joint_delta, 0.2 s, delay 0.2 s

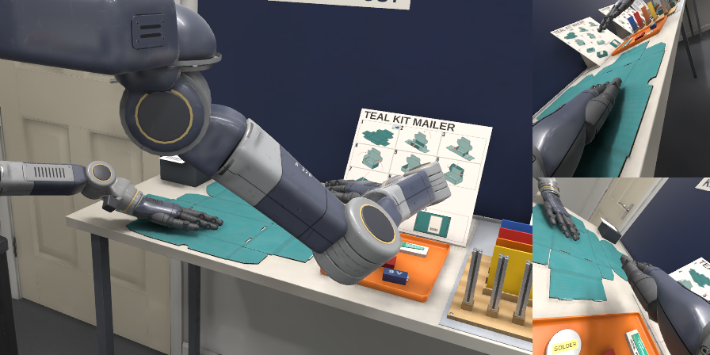R joints 58 57 -68 55 109 -68 -80, 578 -301 866, 20 32 -93, 50 78 37, 28, tips 56 104 75, 27 140 101, 4 153 102, -18 144 98, -39 122 87. L joints 61 36 -96 81 83 -37 -51, 480 61 755, 10 -34 -94, -58 75 -33, 30, tips 55 -104 74, 26 -143 98, 4 -156 99, -17 -147 95, -41 -125 83. Torso joints 572. Base. Camera -469 -616 1344, 85 41 -33, 45 -89 5

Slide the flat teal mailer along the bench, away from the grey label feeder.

R499501500500500500501501t501500500i500503496m500499501r500500500l500502497 L622483371585415507565498t500500500i500499498m501503504r499504504l500500501 T499 B500500500
